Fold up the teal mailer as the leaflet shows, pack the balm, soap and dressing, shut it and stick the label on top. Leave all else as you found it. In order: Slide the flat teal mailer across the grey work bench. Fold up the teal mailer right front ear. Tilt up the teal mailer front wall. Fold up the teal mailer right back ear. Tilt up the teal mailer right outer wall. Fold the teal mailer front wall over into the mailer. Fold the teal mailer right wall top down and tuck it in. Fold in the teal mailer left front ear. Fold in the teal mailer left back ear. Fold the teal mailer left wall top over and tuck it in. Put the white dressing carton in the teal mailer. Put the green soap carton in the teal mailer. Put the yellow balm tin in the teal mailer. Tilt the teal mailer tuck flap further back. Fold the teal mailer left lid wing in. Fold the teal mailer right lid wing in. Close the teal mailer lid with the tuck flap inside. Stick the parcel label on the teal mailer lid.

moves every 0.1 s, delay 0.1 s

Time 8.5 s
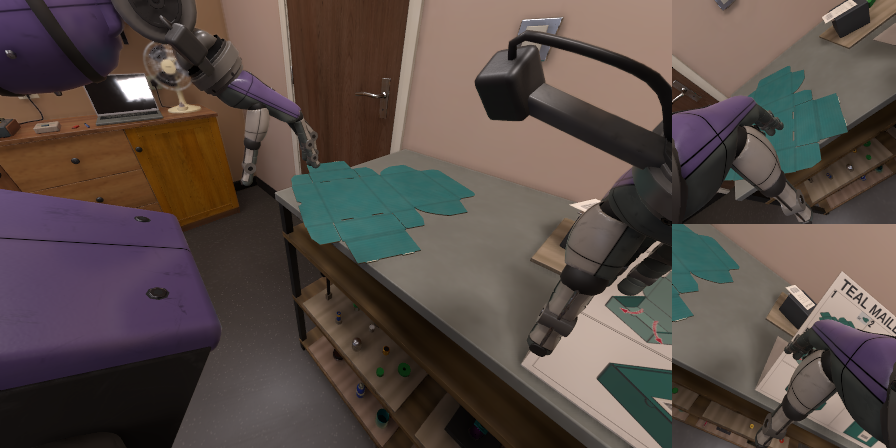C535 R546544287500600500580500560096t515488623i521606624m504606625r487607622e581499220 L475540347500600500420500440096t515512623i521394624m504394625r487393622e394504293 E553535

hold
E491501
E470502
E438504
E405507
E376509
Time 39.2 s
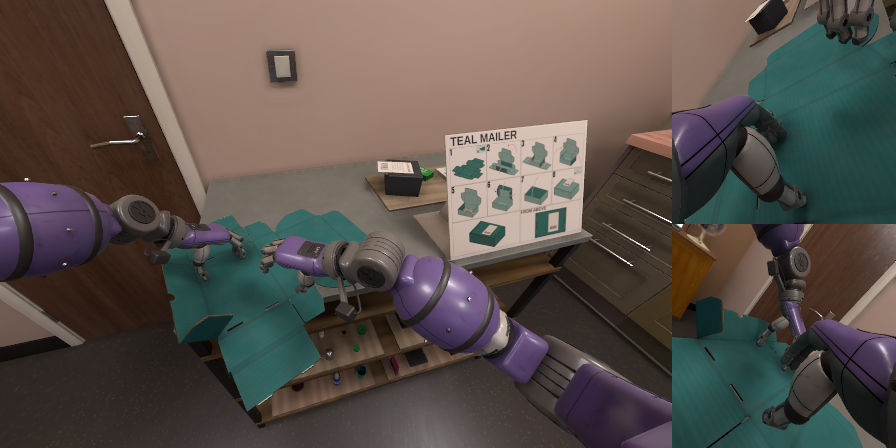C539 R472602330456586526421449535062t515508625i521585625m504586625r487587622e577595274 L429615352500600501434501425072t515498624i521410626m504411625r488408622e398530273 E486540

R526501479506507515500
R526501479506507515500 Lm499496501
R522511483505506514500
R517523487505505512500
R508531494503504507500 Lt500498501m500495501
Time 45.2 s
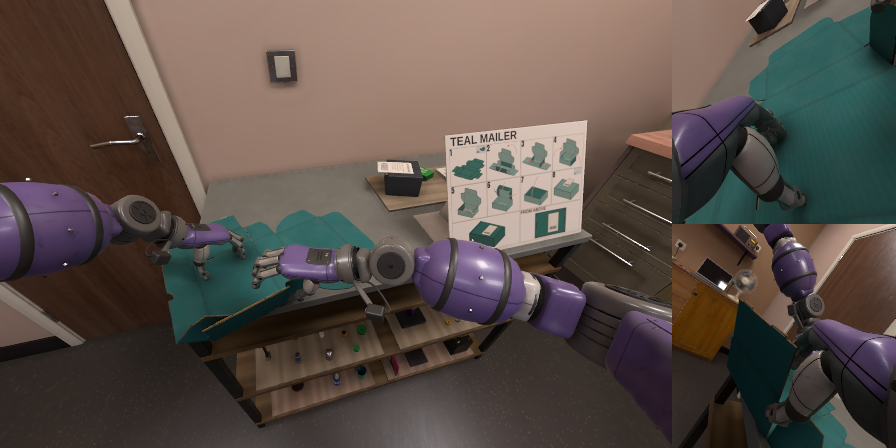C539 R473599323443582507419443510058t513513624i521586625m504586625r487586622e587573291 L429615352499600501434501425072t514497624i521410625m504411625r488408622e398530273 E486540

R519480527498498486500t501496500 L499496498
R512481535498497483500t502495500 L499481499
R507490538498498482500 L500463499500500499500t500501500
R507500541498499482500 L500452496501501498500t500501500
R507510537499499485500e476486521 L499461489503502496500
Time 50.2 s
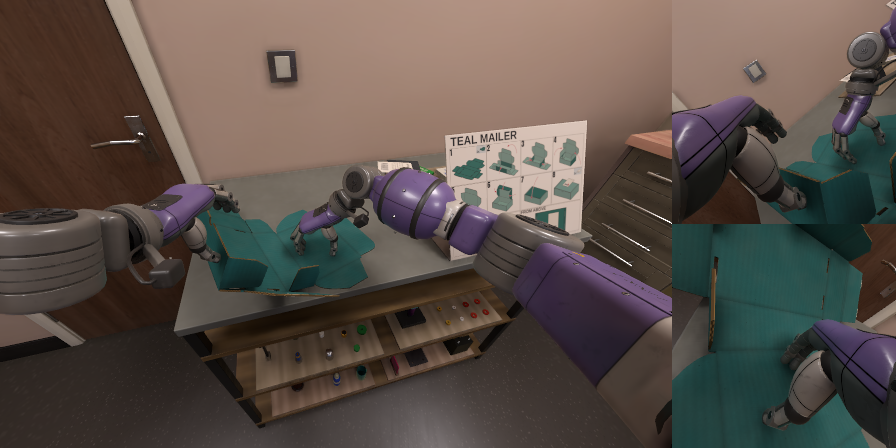C539 R485614363499600500400499509063t515508625i521586625m505585625r487586622e559562310 L450569334508590543494543410074t513499624i521410625m504410626r488408622e385512252 E486540

L515496519495483497500
Rt496506500m499500501 L516498518496482496500
Ri500499500 L516500517495482496500t505494500
L514502516495483495500t505495500
Rt496507500 L512504515494484494500
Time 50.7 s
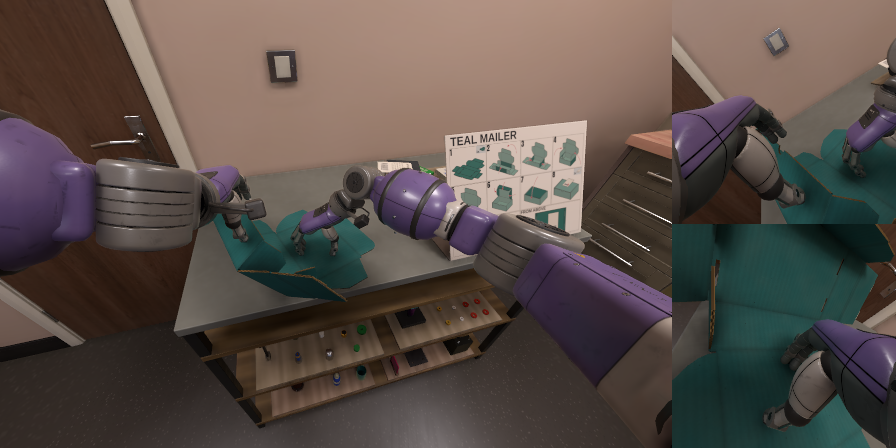C539 R485615363499600500400499509063t515508624i521585625m504585625r487586622e559562310 L457567341501594535525534409069t515494625i521410625m504410626r488408622e399507268 E486540

L512506514494484494500t504498500e525499522
Rm500501500 L512507514494483494500t503500500e525500521
Rt495507501 L512509514493484493500e523504519
L511512513492485492500t502502500e521506517
L510516511491486491500
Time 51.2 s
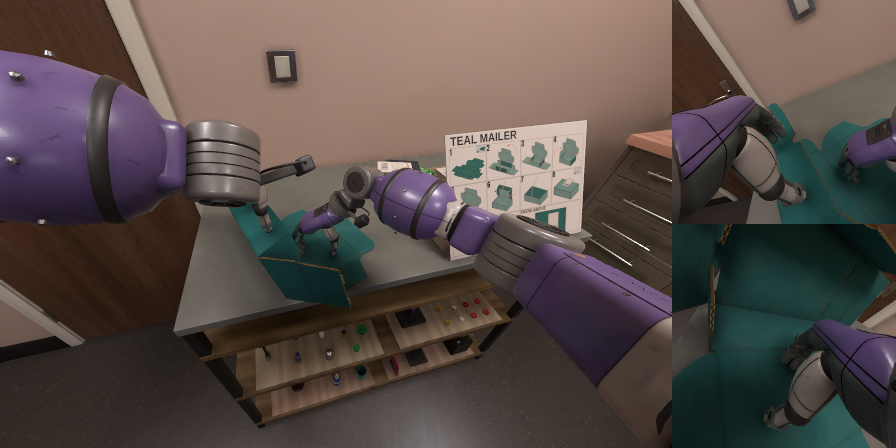C539 R485614363499600500400499509063t515508625i521585625m504586625r487586622e559562310 L462570346503597524554518418068t517493624i521410625m504410626r488408622e411508278 E486540

L508520509490488491500t501503500
L505521506492493493500t500504500
L503519504495497495500t499504500
L501515502t498505500
Rt495507499 L501510501t497505500
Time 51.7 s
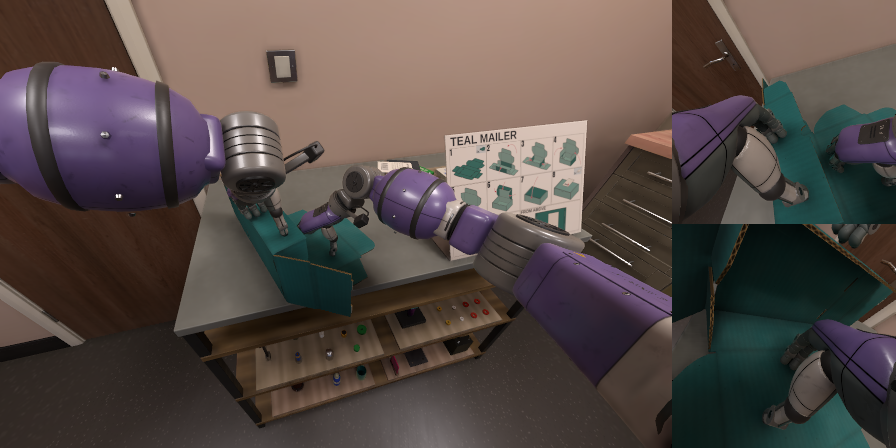C539 R485615363499600500400499509063t515508625i521585625m504586625r487586622e559562310 L465577348511598514565503424069t518494625i521410625m504410625r488408622e415512281 E486540

Lt496505500
Lt496506500
Rm500499500 L501508501t495506499m499499500
R501500500 L503509502t495507499
R501486500t496507500i500499500r500499500e508492501 L505509503t494507499
R502473497497502505500t501506500i500495500m500495500r500495500 L505509502t494507499
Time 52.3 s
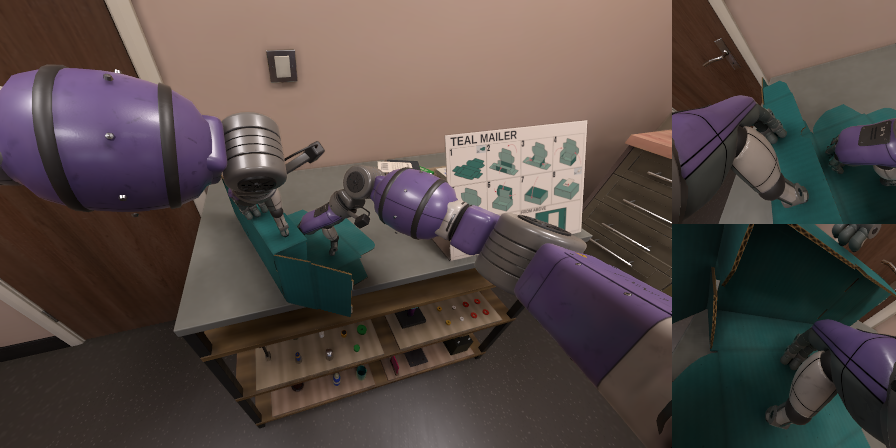C539 R485614362499600500400499509058t511513624i521585625m504585625r487586622e559562310 L465577348512598514565503424070t517496625i521410625m504410625r488408622e415513281 E486540

R507468490494506507500t504503500m500495500
R511477484490508509500t504501500i500495500m500495500r500495500 Lm500497501
R513489483488510511500i500499500m500499500r500496500
R513498482487510511500t502514498i500492499m500496499
R514500482487510511500t500500501i500498500m500497500 Lt498502499
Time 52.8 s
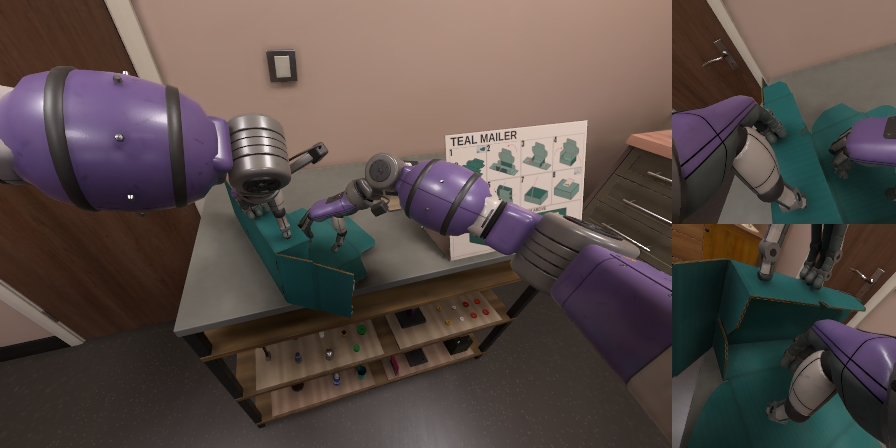C539 R490603354481597485404485525047t515518624i521579625m504580625r487579622e574561306 L466578348511598514565503424075t514499624i521410625m504410625r488408622e416513282 E486540

R514500482487510511500t500509499i500494500m500496500 Lm501498501
R515501481487511511500t499493501i500502501m500500501 Lt498501500
R514501481488511510500 Lt498500500m501497502
R514501482487510510500m500501500
R514501481487510511500e526503479 Lt498499500
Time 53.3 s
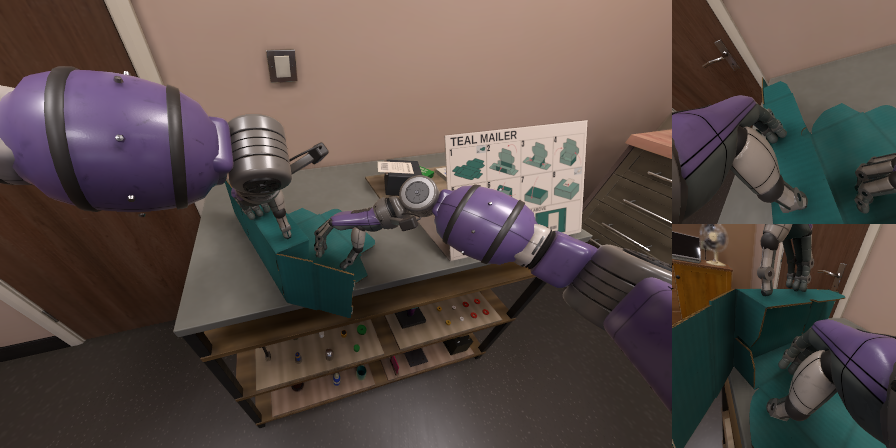C539 R496602343459586470415476547045t515517624i521577626m504578626r487578622e588566295 L466578348511598514565504424075t514499624i521410625m505410625r488408622e416513282 E486540

R513501481487510511500
R514501481487511510500
R513501482488511510500 Lt499498500m499497501
R513502481488510511500
R514502480487510511500
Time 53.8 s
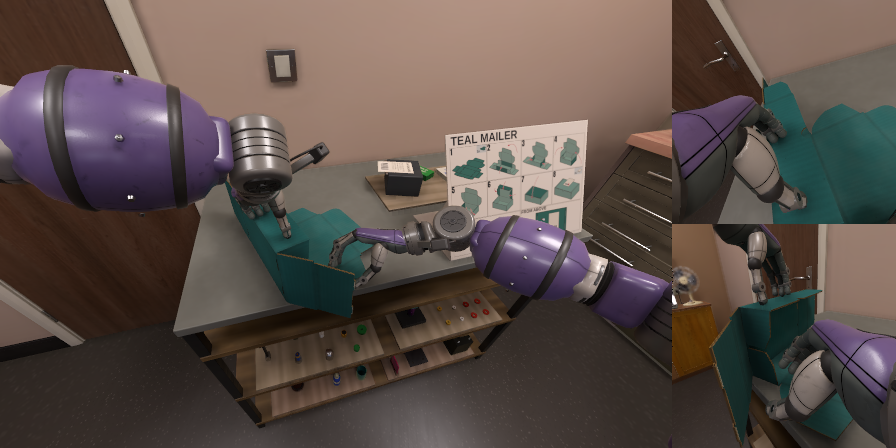C539 R502601334439570463430474566046t515517624i521577626m504578625r487578622e598566285 L466577348511598514565504424074t514499624i521410625m505409625r488408622e416513282 E486540

R514501481487510511500 Lt499497501
R513501480487510511500
R513502480487511511500 Lt500497501
R513502480488511510500e513505468
R513502480488510510500e509510464 Lt500497500
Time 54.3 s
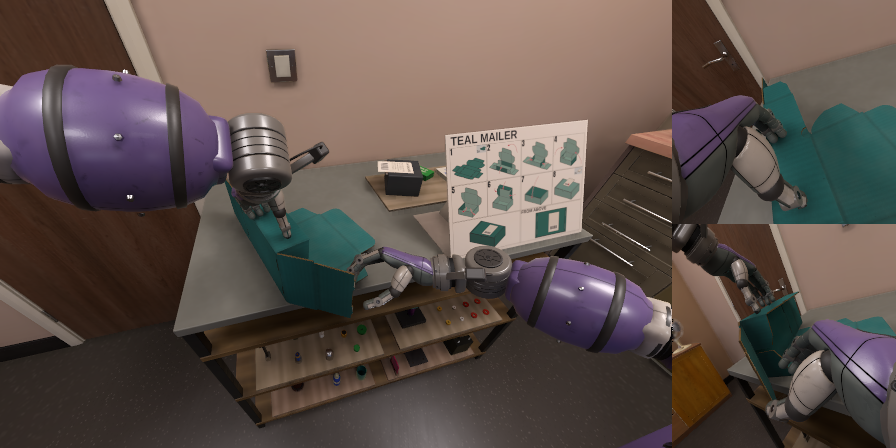C539 R510600322418545464452480585046t515517625i521577626m504578625r487578622e610567267 L466577348511598514565504424074t514498625i521410625m504409625r488408622e416513282 E486540

R512502480487510511500e506513461 Lm499498501
R513502479487510511500e504515457 L499509501t500496500
R513502478487510511500e501517454
R509502478488511511500e497517451
R504502478488512510500e491518449
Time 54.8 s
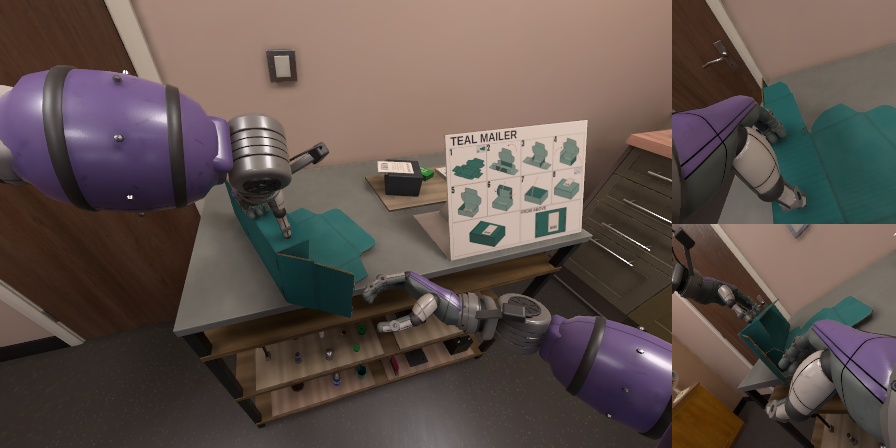C539 R516600311406520474472493596046t515517625i521577626m504578625r487578622e611574244 L466577348511598514564504424074t514498624i521410625m504409625r488408622e416513282 E486540

R488502478491512508500e485521455 Lt501495500
R468502479495513505500e483522469
R458501482498512502500e484519485
R459500485499510501500
R473500491500507500500
